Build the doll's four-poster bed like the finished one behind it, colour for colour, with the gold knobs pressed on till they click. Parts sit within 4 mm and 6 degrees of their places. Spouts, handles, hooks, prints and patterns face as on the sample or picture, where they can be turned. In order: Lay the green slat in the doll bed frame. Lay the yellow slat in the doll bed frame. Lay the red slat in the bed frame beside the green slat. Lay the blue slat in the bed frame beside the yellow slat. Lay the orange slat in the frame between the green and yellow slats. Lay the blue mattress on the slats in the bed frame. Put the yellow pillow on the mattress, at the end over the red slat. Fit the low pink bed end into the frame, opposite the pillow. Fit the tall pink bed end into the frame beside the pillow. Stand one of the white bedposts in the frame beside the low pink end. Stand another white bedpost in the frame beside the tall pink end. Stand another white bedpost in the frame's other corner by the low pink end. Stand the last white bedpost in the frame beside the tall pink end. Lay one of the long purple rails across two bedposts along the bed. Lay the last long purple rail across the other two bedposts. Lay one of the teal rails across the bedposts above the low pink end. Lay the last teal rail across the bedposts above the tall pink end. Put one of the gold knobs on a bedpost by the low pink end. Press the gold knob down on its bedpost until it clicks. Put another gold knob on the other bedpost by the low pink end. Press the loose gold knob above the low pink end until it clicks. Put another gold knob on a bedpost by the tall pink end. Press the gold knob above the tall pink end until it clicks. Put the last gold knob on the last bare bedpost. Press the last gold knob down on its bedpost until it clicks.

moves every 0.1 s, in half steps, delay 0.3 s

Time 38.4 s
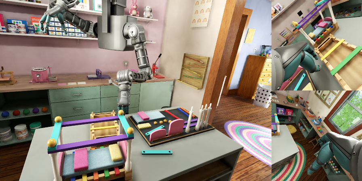C520 R382499463500600501445501417096t515488623i521606624m504606625r487607622e338459554 L484601420500600500494500600013t515473625i515433626m507456571r490460566e520565527

L591502560502532500500
L589504558502532500500
L589506558502534500500
L591508560502534500500
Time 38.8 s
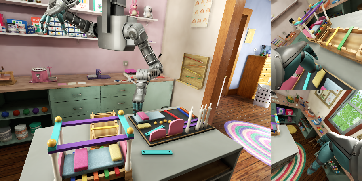C520 R382499463500600501445501417096t515488623i521606624m504606625r487607622e338459554 L504600433500600500520500598013t515473625i515433626m506457573r490460566e542555541

L591510558500534502500e529450550
L591510556500534502500e494490550
L589512558500534500500e484506543
L587514558500534500500e484508531
